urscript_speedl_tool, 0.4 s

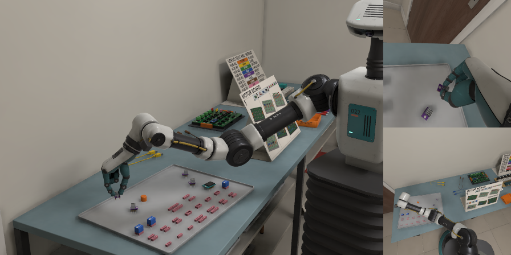R -232 641 1302, 2 100 -2, -96 2 -27, 0, tips 15 36 124, 16 59 125, 7 44 65, -10 41 58, -21 41 52. Base. Camera 722, 0 31 95, 100 0 0

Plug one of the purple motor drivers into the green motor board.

speedl(in_tool([-0.138, 0.001, -0.187, 0.11, 0.22, 0.10]), a=5)
rq_move(255)
set_thumb([0.000, 0.000, 0.000])
set_index([0.000, 0.000, 0.000])
set_middle([0.000, 0.003, -0.003])
set_ring([-0.002, 0.002, -0.001])
set_little([0.000, 0.001, -0.003])
set_base([0.000, 0.000, 0.000])
